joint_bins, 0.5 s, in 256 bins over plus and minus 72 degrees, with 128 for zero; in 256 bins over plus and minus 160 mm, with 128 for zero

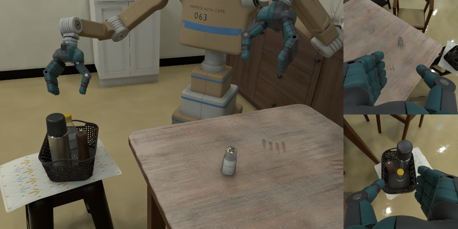R joints 31 42 80 55 -77 64, 685 -393 780, 50 26 -82, 49 -87 2, 91, tips 0 -60 180, 43 56 184, 14 56 184, -14 56 184, -43 56 184. L joints 40 60 119 57 -100 124, 596 358 1034, 65 -1 -76, -1 -100 0, 89, tips 0 59 180, 43 -56 184, 14 -56 184, -14 -56 184, -43 -56 184. Torso joints 390. Camera 1611 525 1369, -79 -37 -49, -45 89 4

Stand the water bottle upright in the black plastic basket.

done
